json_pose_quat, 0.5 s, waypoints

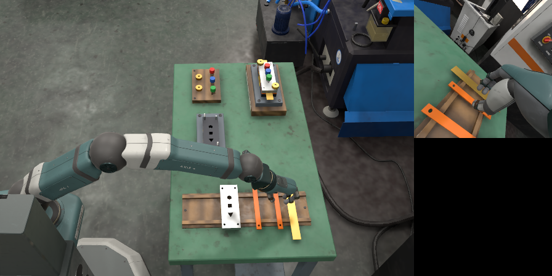R 115 -724 62, 0 0 -100, 5 -100 0, 25, tips 15 27 124, 24 66 125, 6 67 125. Base. Camera -491 -503 1171, 60 0 -80, 1 -100 1
{"arm": {"position": [0.115, -0.724, 0.062], "rotation": [0.002, 1.000, 0.027, 0.001], "gripper": 0.025, "thumb": [0.015, 0.027, 0.124], "index": [0.024, 0.066, 0.125], "middle": [0.006, 0.067, 0.125]}, "base": [0.000, 0.000, 0.000]}

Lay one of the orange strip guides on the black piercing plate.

{"arm": {"position": [0.111, -0.724, 0.022], "rotation": [0.002, 1.000, 0.023, 0.001], "index": [0.023, 0.066, 0.125]}, "base": [0.000, 0.000, 0.001]}
